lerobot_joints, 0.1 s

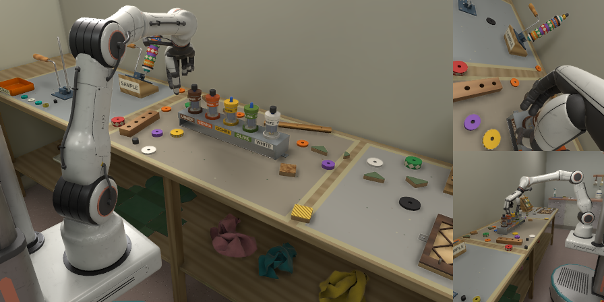R joints -23 15 85 9 57 -59, 620 337 996, 1 0 -100, 57 82 0, 35, tips 21 38 176, 34 94 178, 9 94 178, -14 57 94, -30 56 84. Torso joints 375. Base. Camera -250 -747 1518, 63 59 -50, 69 -73 1
{"j1.pos": -23.3, "j2.pos": 15.4, "j3.pos": 85.4, "j4.pos": 9.4, "j5.pos": 57.1, "j6.pos": -58.6, "grip.pos": 25, "thumb_x.pos": 20.8, "thumb_y.pos": 38.4, "thumb_z.pos": 176.4, "index_x.pos": 33.6, "index_y.pos": 94.1, "index_z.pos": 177.8, "middle_x.pos": 9.2, "middle_y.pos": 94.3, "middle_z.pos": 178.1, "ring_x.pos": -14.0, "ring_y.pos": 57.2, "ring_z.pos": 93.9, "little_x.pos": -30.1, "little_y.pos": 55.5, "little_z.pos": 84.5, "t1.pos": 375.4, "forward.pos": 0.0, "left.pos": 0.0, "turn_left.pos": 0.0}

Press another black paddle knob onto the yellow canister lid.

{"j1.pos": -27.6, "j2.pos": 13.0, "j3.pos": 90.9, "j4.pos": 10.5, "j5.pos": 53.3, "j6.pos": -56.7, "grip.pos": 25, "thumb_x.pos": 21.0, "thumb_y.pos": 38.8, "thumb_z.pos": 176.3, "index_x.pos": 33.6, "index_y.pos": 93.7, "index_z.pos": 177.8, "middle_x.pos": 9.2, "middle_y.pos": 93.8, "middle_z.pos": 178.1, "ring_x.pos": -14.0, "ring_y.pos": 57.3, "ring_z.pos": 93.7, "little_x.pos": -29.9, "little_y.pos": 55.3, "little_z.pos": 84.4, "t1.pos": 375.4, "forward.pos": -0.1, "left.pos": 0.1, "turn_left.pos": 0.0}
